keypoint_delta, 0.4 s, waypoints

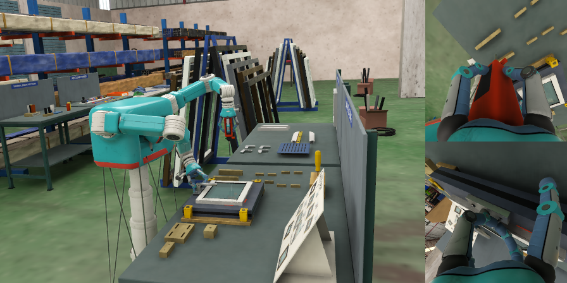R -88 639 1827, 37 69 -63, 86 0 51, 0, tips 0 -6 111, 86 0 116, 0 6 111, -88 0 115. L 65 440 2173, 0 100 1, 100 0 -9, 35, tips 0 23 122, 24 0 122, 0 -25 122, -24 0 122. Base. Camera 712, -1 22 97, 100 5 0

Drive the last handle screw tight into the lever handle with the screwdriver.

R500502499500501502499501502t500502498i500500500m500497499r498500499 L499499499487500503516500501t500468478i458498467m500542467r542498467 B500500500
